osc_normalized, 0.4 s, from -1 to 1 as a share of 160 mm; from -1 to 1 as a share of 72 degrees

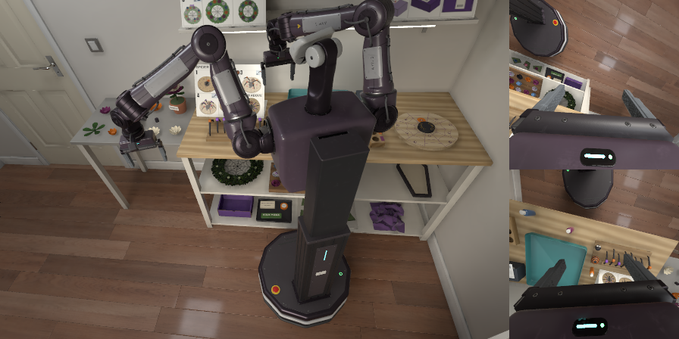R 441 21 409, 0 0 -100, 0 100 0, 110. L 190 585 321, 0 0 -100, 0 100 0, 110. Base. Camera -606 296 1031, 67 -8 -74, -20 -98 -7

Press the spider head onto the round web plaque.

[0.009, 0.020, -0.004, -0.002, 0.001, 0.000, -1.00, 0.009, 0.019, -0.012, -0.002, 0.001, 0.000, -1.00, 0.000, -0.001, 0.000]
